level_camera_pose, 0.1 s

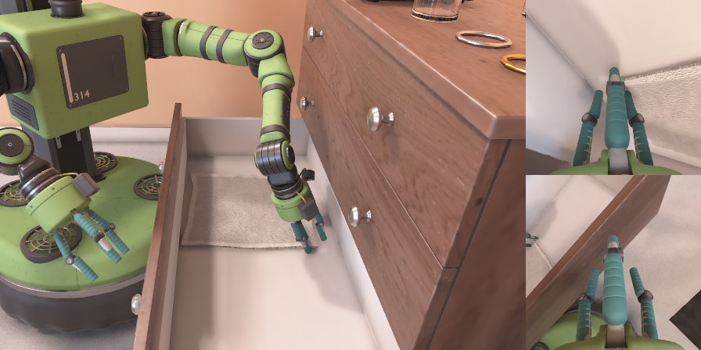R -221 507 535, 68 66 -32, -29 -16 -95, 62. L 143 634 761, 42 91 2, -91 42 -5, 40. Camera 961, 3 53 85, 100 -6 0
R445627384568566468471484405062 L536658440542591502409542495040

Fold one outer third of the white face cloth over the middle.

R445627384568567469471484405062 L535659441542591502409542495031
